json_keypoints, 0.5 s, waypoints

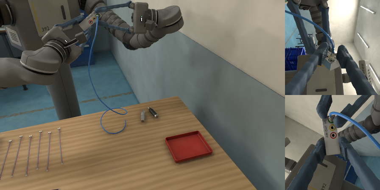R 424 -71 1204, -40 91 15, 50 35 -79, 27. L 469 -38 1235, -67 -74 7, -9 18 98, 18. Camera 989 -478 1397, -49 65 -59, 79 61 1
{"right": {"points": [471.8, -179.3, 1186.1, 412.1, -78.9, 1222.1, 435.9, -62.5, 1185.1]}, "left": {"points": [549.5, 50.5, 1226.3, 467.0, -34.4, 1253.6, 470.5, -41.2, 1216.0]}}

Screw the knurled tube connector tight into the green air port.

{"right": {"points": [447.2, -184.1, 1270.8, 413.3, -69.7, 1254.9, 414.5, -73.8, 1235.2]}, "left": {"points": [512.1, 35.8, 1323.9, 456.2, -46.6, 1254.1, 478.0, -29.7, 1227.3]}}
